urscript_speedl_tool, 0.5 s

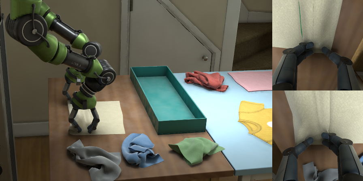R -167 771 1420, 0 100 0, 98 0 18, 21, tips 0 -20 145, 12 18 146, -12 19 146. L -230 771 1669, 1 100 0, -98 1 -19, 21, tips 0 19 145, 12 -18 146, -12 -19 145. Base. Camera 788, 1 39 92, 100 -4 0

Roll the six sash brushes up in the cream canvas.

speedl(in_tool([0.001, 0.015, 0.001, 0.00, 0.00, 0.00]), a=5) # right
rq_move(66) # right
set_thumb([0.000, -0.037, -0.004]) # right
set_index([0.000, 0.040, -0.004]) # right
set_middle([0.000, 0.040, -0.004]) # right
speedl(in_tool([-0.002, -0.015, 0.000, 0.00, 0.00, 0.00]), a=5) # left
rq_move(63) # left
set_thumb([0.000, 0.033, -0.002]) # left
set_index([0.000, -0.047, -0.006]) # left
set_middle([0.000, -0.050, -0.006]) # left
set_base([0.000, 0.000, 0.000])
